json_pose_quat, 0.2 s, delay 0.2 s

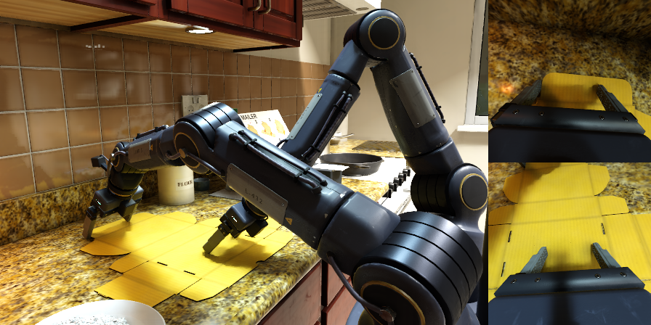R 480 -3 18, 69 -1 -72, -1 -100 0, 90. L 786 65 20, 57 -7 -82, -2 -100 7, 110. Base. Camera 5 635 341, 54 -82 -19, -84 -54 -2
{"right": {"position": [0.480, -0.003, 0.018], "rotation": [0.003, 0.929, -0.006, 0.371], "gripper": 0.090}, "left": {"position": [0.786, 0.065, 0.020], "rotation": [0.035, 0.954, 0.001, 0.298], "gripper": 0.110}, "base": [0.000, 0.000, 0.000]}

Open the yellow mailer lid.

{"right": {"position": [0.480, -0.004, 0.006], "rotation": [0.002, 0.933, -0.003, 0.359]}, "left": {"position": [0.786, 0.063, 0.032], "rotation": [0.099, 0.947, 0.017, 0.306]}}
